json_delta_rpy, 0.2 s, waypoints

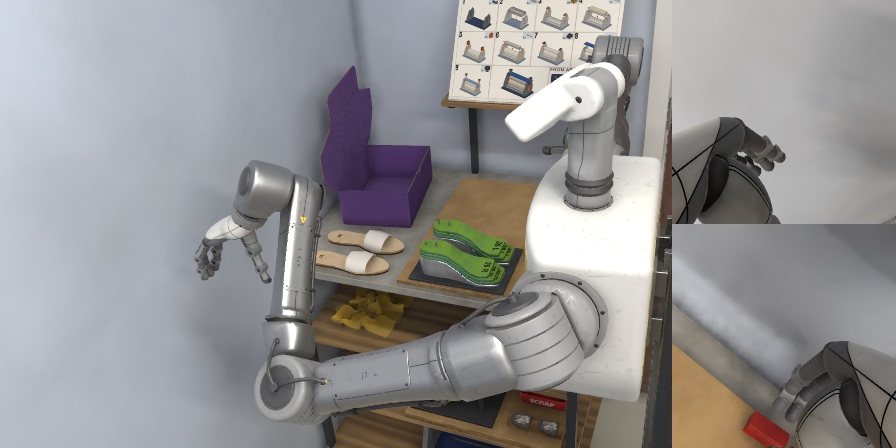R 169 -923 55, 0 -8 -100, 2 -100 8, 31, tips 15 27 134, 25 74 135, 6 74 135, -11 75 131. L 673 35 354, 0 0 -100, -100 0 0, 104, tips 9 10 133, 25 -112 135, 6 -113 135, -11 -113 131. Base. Camera -33 951 1119, 40 -75 -52, -91 -38 -14

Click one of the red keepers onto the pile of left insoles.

{"right": {"position": {"x": -0.5, "y": -0.6, "z": 0.1}, "rotation": {"roll": -1.1, "pitch": 0.0, "yaw": 0.0}, "thumb": {"thumb_x": -0.1, "thumb_y": 0.2, "thumb_z": 0.0}, "index": {"index_x": 0.0, "index_y": -0.6, "index_z": -0.2}, "middle": {"middle_x": 0.0, "middle_y": -0.1, "middle_z": 0.0}, "ring": {"ring_x": 0.0, "ring_y": 0.3, "ring_z": 0.1}}, "left": {"position": {"x": 0.0, "y": 0.3, "z": 0.0}, "rotation": {"roll": -0.1, "pitch": -0.1, "yaw": 0.0}}, "base": {"forward": -0.1, "left": -0.1, "turn_left": 0.0}}
